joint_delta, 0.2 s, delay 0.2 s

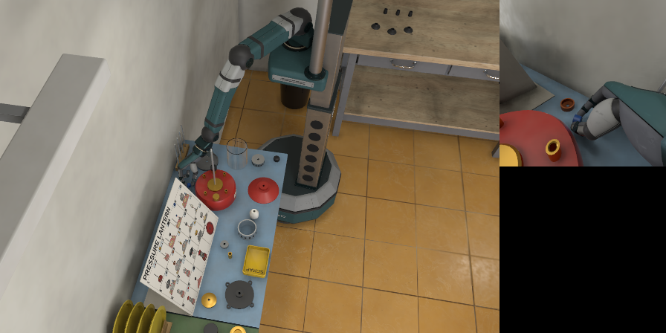R joints -62 80 73 -24 52, 358 646 34, -24 57 -79, 92 39 0, 5, tips 16 32 124, 16 60 125, 7 44 67. Torso joints 785. Base. Camera -226 1664 1763, 17 -56 -81, -96 -29 0

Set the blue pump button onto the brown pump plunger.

R500491508501496495t500503499i500496499m500500500 B500500500
